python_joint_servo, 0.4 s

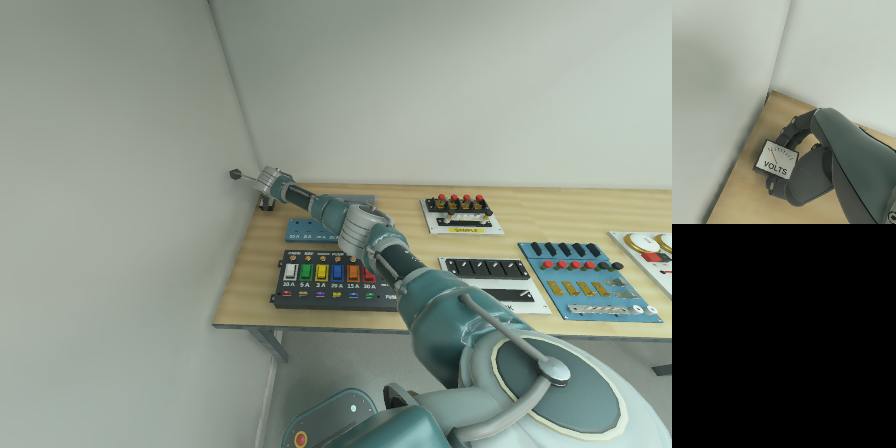R joints 63 10 -62 45 28 -54 75, 784 -55 30, 16 29 -95, 87 -49 0, 39, tips 15 20 124, 24 73 125, 6 74 125, -10 40 63, -21 39 57. Torso joints 688. Base. Camera 126 -34 606, 60 -27 -75, -41 -91 0
arm.servo_j([1.104, 0.183, -1.083, 0.783, 0.493, -0.943, 1.308])
arm.gripper.move(0.039)
arm.move_thumb(0.015, 0.020, 0.124)
arm.move_index(0.024, 0.073, 0.125)
arm.move_middle(0.006, 0.074, 0.125)
arm.move_ring(-0.010, 0.040, 0.063)
arm.move_little(-0.021, 0.039, 0.057)
torso.move(0.688)
base.move(0.000, 0.000, 0.000)

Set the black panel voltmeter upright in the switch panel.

arm.servo_j([1.104, 0.184, -1.094, 0.780, 0.497, -0.935, 1.314])
arm.gripper.move(0.024)
arm.move_thumb(0.016, 0.043, 0.119)
arm.move_index(0.023, 0.060, 0.123)
arm.move_middle(0.006, 0.063, 0.122)
arm.move_ring(-0.010, 0.040, 0.058)
arm.move_little(-0.021, 0.040, 0.053)
torso.move(0.701)
